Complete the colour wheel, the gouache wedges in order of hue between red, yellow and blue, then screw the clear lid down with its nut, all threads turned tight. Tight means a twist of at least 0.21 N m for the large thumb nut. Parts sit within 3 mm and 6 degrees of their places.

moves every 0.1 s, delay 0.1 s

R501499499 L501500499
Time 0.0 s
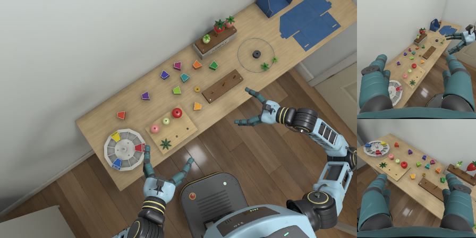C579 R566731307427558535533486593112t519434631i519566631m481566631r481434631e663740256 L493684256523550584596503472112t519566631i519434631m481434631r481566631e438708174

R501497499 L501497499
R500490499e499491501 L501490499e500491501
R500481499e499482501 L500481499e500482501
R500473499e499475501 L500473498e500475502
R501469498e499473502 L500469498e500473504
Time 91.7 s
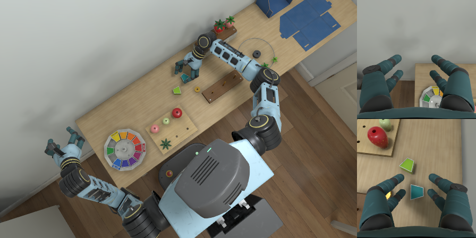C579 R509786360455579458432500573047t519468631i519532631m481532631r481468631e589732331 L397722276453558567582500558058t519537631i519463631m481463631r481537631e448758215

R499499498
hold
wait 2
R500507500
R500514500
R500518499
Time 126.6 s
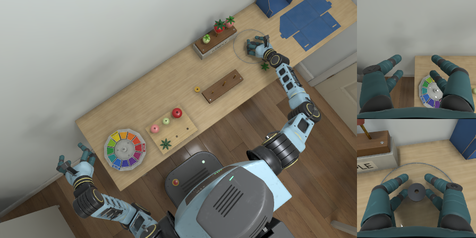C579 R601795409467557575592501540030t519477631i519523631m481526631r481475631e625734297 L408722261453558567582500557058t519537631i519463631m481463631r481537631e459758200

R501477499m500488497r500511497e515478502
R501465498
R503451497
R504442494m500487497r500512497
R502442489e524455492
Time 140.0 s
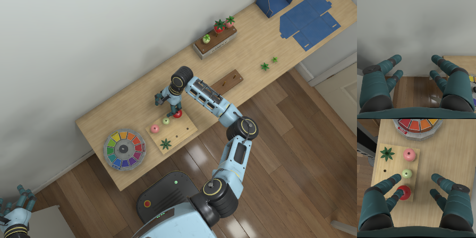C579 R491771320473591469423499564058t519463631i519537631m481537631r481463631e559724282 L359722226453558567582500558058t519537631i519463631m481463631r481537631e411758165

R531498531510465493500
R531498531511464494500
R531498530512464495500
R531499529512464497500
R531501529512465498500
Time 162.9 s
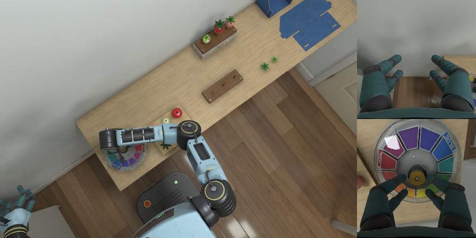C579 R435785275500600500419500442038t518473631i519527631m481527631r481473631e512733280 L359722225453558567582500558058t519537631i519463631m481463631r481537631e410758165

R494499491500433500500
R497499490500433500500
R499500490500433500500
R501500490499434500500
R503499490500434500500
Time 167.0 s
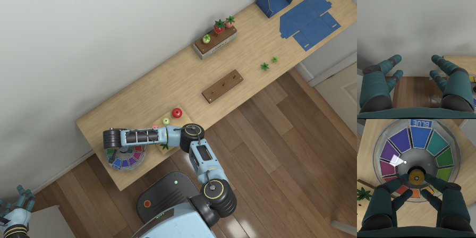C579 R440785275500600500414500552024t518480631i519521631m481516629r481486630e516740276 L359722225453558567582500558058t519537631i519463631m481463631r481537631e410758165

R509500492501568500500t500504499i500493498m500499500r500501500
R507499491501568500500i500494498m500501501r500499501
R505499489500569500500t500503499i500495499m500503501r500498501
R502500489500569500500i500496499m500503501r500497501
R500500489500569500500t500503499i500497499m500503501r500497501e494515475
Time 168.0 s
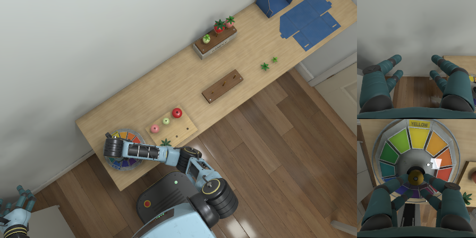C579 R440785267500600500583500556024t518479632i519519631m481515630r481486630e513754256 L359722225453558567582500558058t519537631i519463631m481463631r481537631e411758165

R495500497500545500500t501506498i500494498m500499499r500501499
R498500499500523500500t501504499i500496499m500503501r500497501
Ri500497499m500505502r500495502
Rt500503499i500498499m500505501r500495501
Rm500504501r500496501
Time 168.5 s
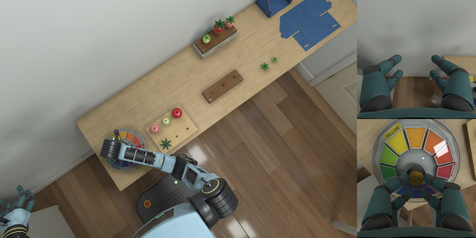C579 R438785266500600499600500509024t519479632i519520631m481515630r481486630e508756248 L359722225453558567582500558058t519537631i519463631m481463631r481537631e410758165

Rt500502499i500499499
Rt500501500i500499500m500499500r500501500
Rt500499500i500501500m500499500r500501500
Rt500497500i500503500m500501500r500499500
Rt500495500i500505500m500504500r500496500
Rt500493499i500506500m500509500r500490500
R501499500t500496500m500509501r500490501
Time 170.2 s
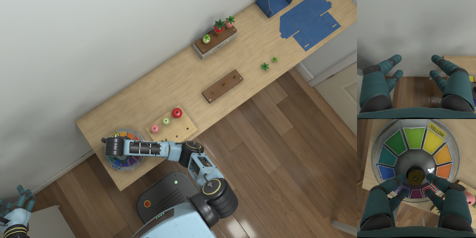C579 R442785270500600501525499597038t519473631i519527631m481527631r481473631e516750264 L359722225453557567582500558058t519537631i519463631m481463631r481537631e411758165

R501499510499435500500
R499499510499435500500
R496500509499435500500
R494500508500434500500
R493499507500434500500
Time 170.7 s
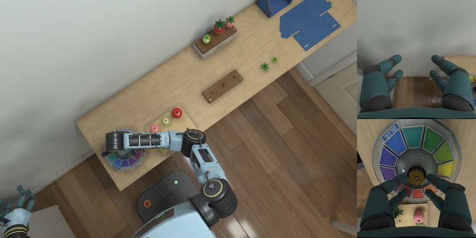C579 R441786274500600500432500573038t519473631i519527631m481527631r481473631e517742274 L359722225453557567582500558058t519537631i519463631m481463631r481537631e411758165

R492499505500435500500
R491499503499435500500
R491500501499435500500
R491499499499434500500
R491499497500434501500
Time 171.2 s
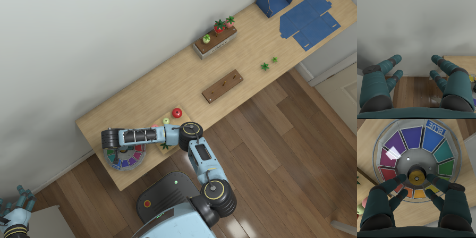C579 R437786276501600500402501481038t519473631i519527631m481527631r481473631e513735279 L359722225453558567582500558058t519537631i519463631m481463631r481537631e411758165

R492499495500434501500
R493499493500435500500
R495499491500435500500e491485506
R496500490500435500500
R498500490500434500500
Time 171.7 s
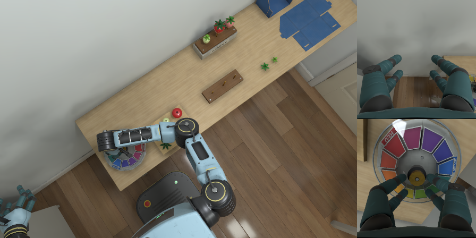C579 R434785273500600500454500411038t519473631i519527631m481527631r481473631e510730281 L359722225453558567582500558058t519537631i519463631m481463631r481537631e411758165

R500499490499434500500
R503499490500434500500
R505499490500435500500
R507499490500435500500
R508500491499438500500
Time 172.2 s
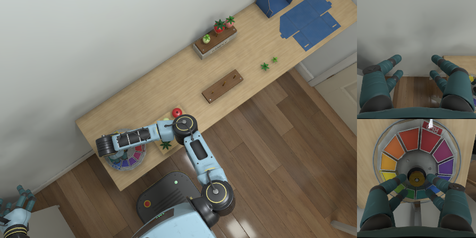C579 R434786268500600500559500419038t519473631i519527631m481527631r481473631e509725284 L359722225453558567582500558058t519537631i519463631m481463631r481537631e411758165

R506499495499457500500
R504500498500478500500
hold
hold
hold
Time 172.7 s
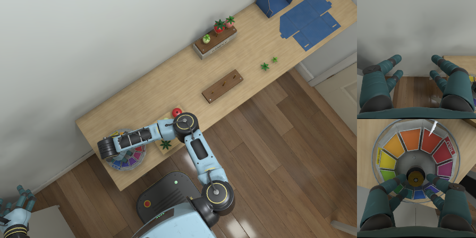C579 R436786267500600500585500448038t519473631i519527631m481527631r481473631e510723285 L359722225453558567582500558058t519537631i519463631m481463631r481537631e411758165

Rt500505500i500496500m500495500r500505500
hold
Rt500505500i500496500
Rt500505500i500496500m500495500r500505500
Ri500496500
Rt500501500i500499500m500499500r500501500
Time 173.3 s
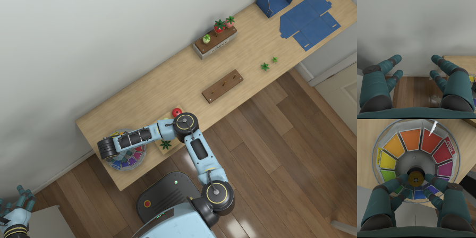C579 R435786267500600500585500447029t519478631i519523631m481522631r481478631e510723285 L359722225453558567582500558058t519537631i519463631m481463631r481537631e411758165

R501499499t500506498i500492498m500492498r500508498
Rt500512496i500484494m500484494r500516494
R501499500500504500500t500515494i500480492m500480491r500520491
R498499502500522500500t500513495i500482493m500486494r500514494
R496499504500543500500t500513496i500484494m500494498r500506498
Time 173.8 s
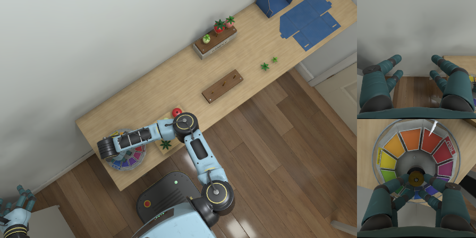C579 R435786267500600500584500446022t518481631i519519630m481508627r481492627e510724285 L359722225453558567582500558058t519537631i519463631m481463631r481537631e411758165

R495499507500558500500t500510497i500487496m500500501r500500501
R496499508500564500500t500508498i500489497m500502502r500498502
R498499509500566500500t500506499i500492498m500504502r500496502e499507496
R500499510500566500500t500504499i500493498m500505502r500495502
R502499510501566500500t500503499i500495499m500506502r500494502
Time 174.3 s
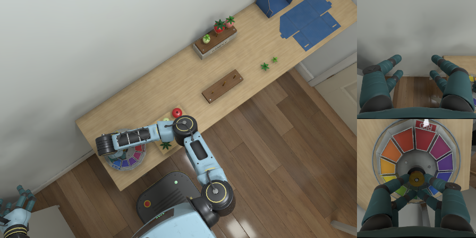C579 R433786271500600499509499400023t518481631i519520631m481509628r481491628e509728282 L359722225453558567582500558058t519537631i519463631m481463631r481537631e411758165

R504500510501565500500i500496499m500506502r500494502
R505500509501565500500t500502500m500505502r500495502
R507500508500566500500t500501500i500497499m500504501r500496501
R509499507500566500500
R510500505500566500500m500502500r500498500
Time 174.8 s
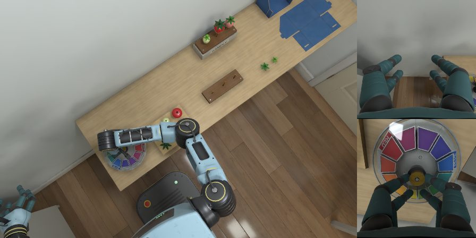C579 R435786275500600500421500439025t518481631i519522631m481516630r481485630e512733280 L359722225453557567582500558058t519537631i519463631m481463631r481537631e411758165

R511500503501565500500
R512500501501565500500i500495499m500499500r500501500
R512500499501565500500t500504499i500492498m500497499r500503499e509513492
R511500497500566500500t500506498i500489497m500494498r500506498e508514491
R510500495500566500500t500504499i500492498m500497499r500503499
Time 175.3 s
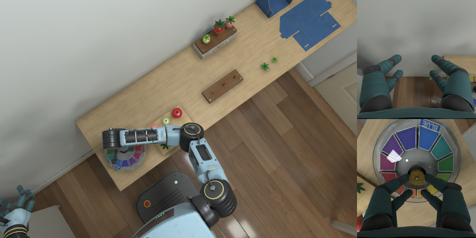C579 R439785275500600500406500534025t518480631i519521631m481515630r481485630e516739276 L359722225453558567582500558058t519537631i519463631m481463631r481537631e411758165

R509500493500566500500t500502500i500497500m500502501r500498501
R508499492500566500500t500501500i500499500m500505502r500495502
R506500491500566500500
R504500490500565500500
R501500489501565500500m500502500r500498500
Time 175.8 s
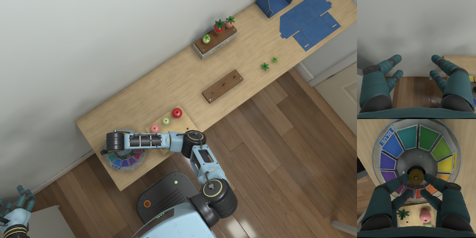C579 R443785272500600499479501598026t518479632i519521631m481517631r481483631e517747268 L359722225453558567582500558058t519537631i519463631m481463631r481537631e410758165

R498500489501566500500
R496500490501566500500t501504499i500498500m500500499r500500499e490513475
R494500491500566500500t501507498i500495499m500496499r500504499e488511474
R494500492500566500500t501508498i500493498m500493498r500507498e486510473
R493500494500566500500t500508497i500491497m500493498r500507498e484509471
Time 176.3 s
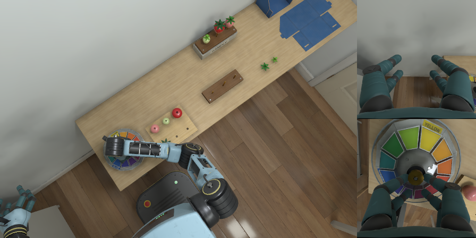C579 R441785268500600499571500571025t518479632i519520631m481517630r481483630e513753257 L359722225453558567582500558058t519537631i519463631m481463631r481537631e411758165

R493500496501562500500t500508498i500492498e484507472
R495500498501543500500t500507498i500494498m500499500r500501500
R498500499501522500500t501502500i500500499m500506502r500494502
Ri500501500m500507502r500493502
hold
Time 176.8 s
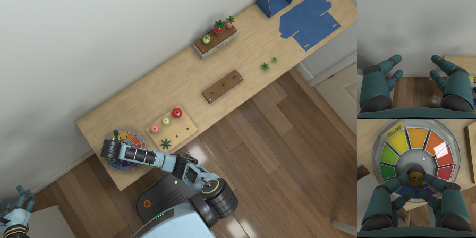C579 R438785266500600500599500510024t518480631i519520631m481514629r481486630e509755249 L359722225453558567582500558058t519537631i519463631m481463631r481537631e411758165

Ri500498500
Rm500499500r500501500
Rt500501500i500499500m500499500r500501500
Rt500499500i500501500m500500499r500500499
Rt500497500i500504500m500503500r500497500
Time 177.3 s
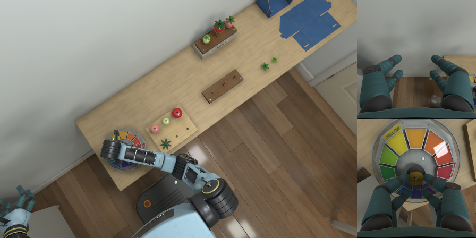C579 R438785266500600500600500509026t518479632i519521631m481517630r481483630e509755249 L359722225453558567582500558058t519537631i519463631m481463631r481537631e411758165

Rt500495500i500506500m500505500r500495500
Rt500493500i500506500m500509501r500491501
Rt500494499
Rt500497499i500502500r500494501
R502499500500496500500t500500499
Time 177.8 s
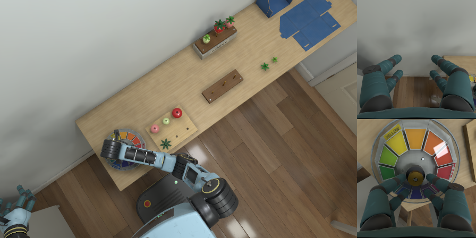C579 R438786267500600500600500510039t518471631i519527631m481525631r481475631e509755249 L359722225453558567582500558058t519537631i519463631m481463631r481537631e411758165

R504499502500478500500m500502500
R506499506500457500500t500501500
R505500508500442500500r500499500
R504500509499436500500e509487532
R502500508499435500500e507485532
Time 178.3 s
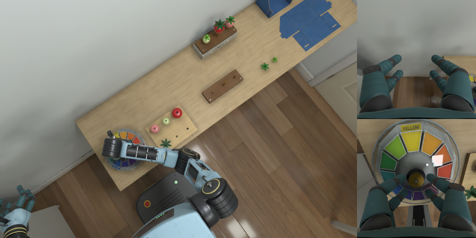C579 R439786268500600501581500558038t518472631i519527631m481527631r481473631e511754254 L359722225453557567582500558058t519537631i519463631m481463631r481537631e411758165

R500499508499435500500
R497499506500435500500
R496499504500435500500
R497500501499435500500
R498499500499439500500
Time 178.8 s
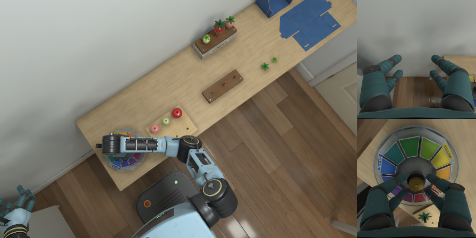C579 R438786271501600501495499600038t518472631i519527631m481527631r481473631e513747267 L359722225453558567582500558058t519537631i519463631m481463631r481537631e411758165

R500499500499457500500
hold
hold
hold
hold
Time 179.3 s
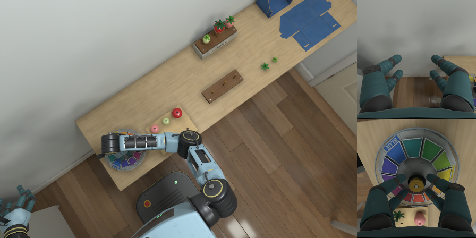C579 R438786271501600500449500586038t518472631i519527631m481527631r481473631e513744271 L359722225453558567582500558058t519537631i519463631m481463631r481537631e411758165

Rt500508500i500493500m500493500r500507500
Rt500519500i500486499m500487499r500514499
Rt500520499i500485498m500486498r500515498
Rt500519497i500485497m500486497r500515497
Rt500518495i500485496m500486497r500515496
Rt500523491i500484494m500487497r500514496
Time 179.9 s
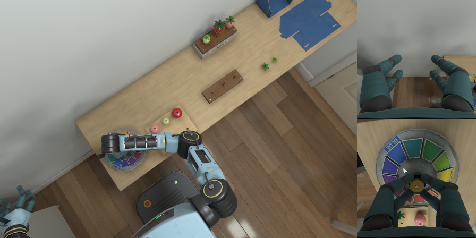C579 R438785271501600500449501586011t519489632i519516631m481510629r481491629e513744271 L359722225453557567582500558058t519537631i519463631m481463631r481537631e411758165

Rm500488497
Ri500483493m500486495r500512495
Rm500486494r500510495
Ri500481492r500507496
Rr500505497
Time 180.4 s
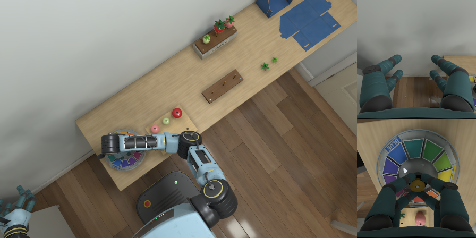C579 R438785271501600499449501586009t520491632i519516631m481507629r481496628e513744271 L359722225453557567582500558058t519537631i519463631m481463631r481537631e410758165

hold
hold
R501500502501523500500
R501500502501545500500e498508490
R501500502501561500500
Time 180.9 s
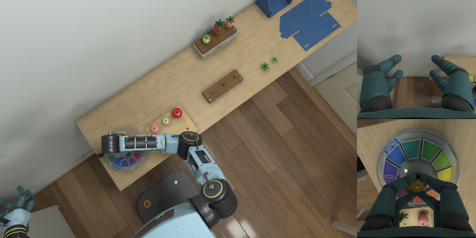C579 R438785270500600499461501592007t520492632i519515631m481507629r481495628e513744270 L359722225453557567582500558058t519537631i519463631m481463631r481537631e410758165

R501500502501562500500
R502501503501545500500i500484493
Rr500507496 L502499500
Ri500494497r500510494
Ri500496498m500485493r500514492
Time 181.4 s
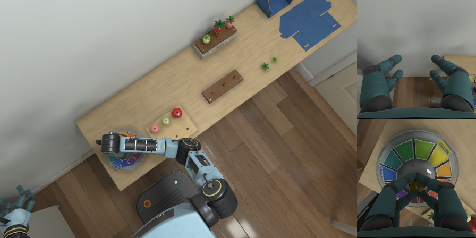C579 R437785271499600499525501597000t521493632i519507628m481509630r481496627e512748265 L359722225453557567582500558058t519537631i519463631m481463631r481537631e410758165

Rr500515491
R502500501501503499500i500497498m499484492r500516490
R502500501501510499500i500497499m500485493r500516490
R503500502501516500500
R503500502501514500500r500498501
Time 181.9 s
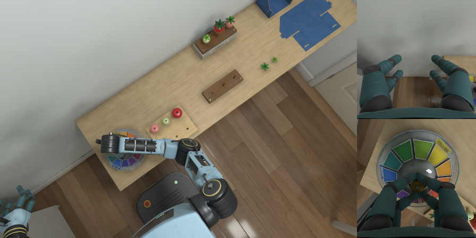C579 R437785271500600499530501595000t520493632i519508629m481510630r481502625e512748264 L359722225453558567582500558058t519537631i519463631m481463631r481537631e410758165

Rm500483492
Rm500483493
Rr500498501
Rt499520490m500484493r500496502
R503501502501504500500r500494503
R503501502501510500500i500496498r500493504
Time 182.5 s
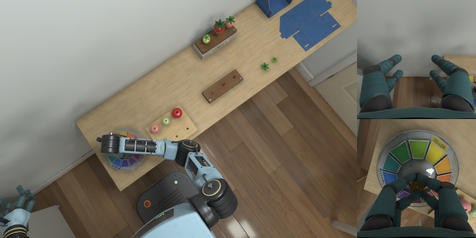C579 R437785271500600499538501592001t520491633i519509629m481510631r481502624e512749263 L359722225453557567582500558058t519537631i519463631m481463631r481537631e410758165

R503501502501516500500r500491505
R503501502501515499500t499521489i501495498r500490506
Rt498518490
hold
hold
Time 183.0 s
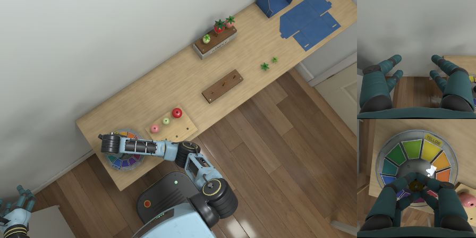C579 R438785271500600500551501586000t522493632i519508629m481510631r481502624e511750262 L359722225453557567582500558058t519537631i519463631m481463631r481537631e411758165

hold
R502501500500509500500
R502501500500516500500
R502501500500515499500
R501501500501509499500
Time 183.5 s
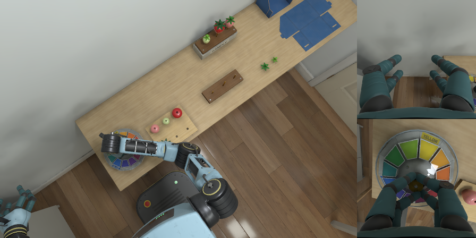C579 R438785271499600499559501580000t522492632i519507628m481511631r481503624e511751261 L359722225453558567582500558058t519537631i519463631m481463631r481537631e411758165

Rr500496502
Ri500498499r500494503
Rr500491504
R501501500500503499500r500488506
R501501500500510499500r500485507e499500500
R501501500500516500500r500483507
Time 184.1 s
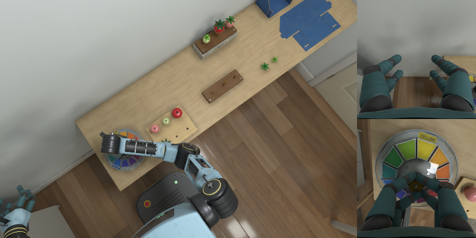C579 R438785271500600500563500578000t522492632i519506628m481511631r481503624e511751260 L359722225453557567582500558058t519537631i519463631m481463631r481537631e410758165

R501501500500515500500
hold
hold
hold
R501501500500510499500
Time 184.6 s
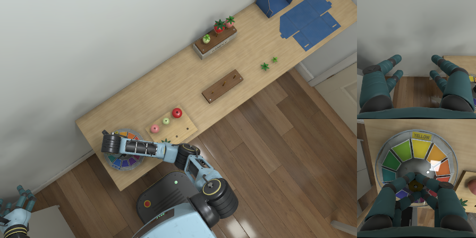C579 R438785271499600500573501569000t521490633i519506628m481511631r481503624e511751259 L359722225453557567582500558058t519537631i519463631m481463631r481537631e410758165

R501501500500516499500
R501501500500515499500
hold
Rr500495503
Rr500492505
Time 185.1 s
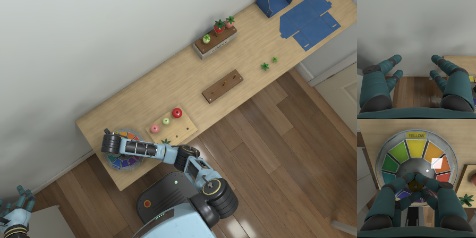C579 R438785271499600499581501559001t521488633i519505628m481511631r481503624e510752258 L359722225453557567582500558058t519537631i519463631m481463631r481537631e410758165

Rr500488506
R501501501501504499500r500485507
R501501501501511499500r500483508
R501501501500517499500
R501502501500515499500
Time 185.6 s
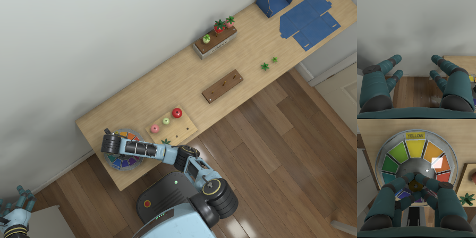C579 R438785271499600500584501554001t520488633i519505628m481512631r481504624e510753257 L359722225453557567582500558058t519537631i519463631m481463631r481537631e410758165

hold
R500501500
hold
hold
R500501500500499499500t499511495m500490496r500498501
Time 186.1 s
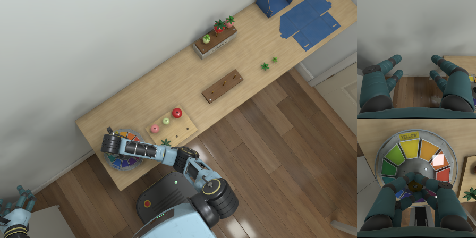C579 R438785271500600500589500546000t522490632i519503627m481512632r481505623e510753256 L359722225453557567582500558058t519537631i519463631m481463631r481537631e410758165

R500501500500495499500t500501500i500499500m500501500r500499500
R500501500500492500500t500498500i500502500m500503500r500496500
R501501500500492500500t500495500i500504500m500505500r500494500
R500501500500494500500t498487500i500513502m500509500r500484504
R500500500t498474498i500531503m500520499r500463507
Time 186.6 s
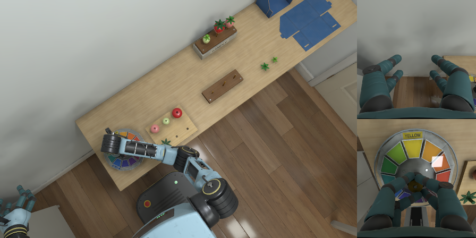C579 R438786271500600500583500555003t521486632i519505627m481518632r481503621e510752257 L359722225453558567582500558058t519537631i519463631m481463631r481537631e410758165

Rt497472497i500539503m500516500r500453508
Rt498486498i500529501m500511499r500447507
Rt499498500i500508500r500446504
Rt500504501i500497500m500501499r500489501
Ri500494501r500509502
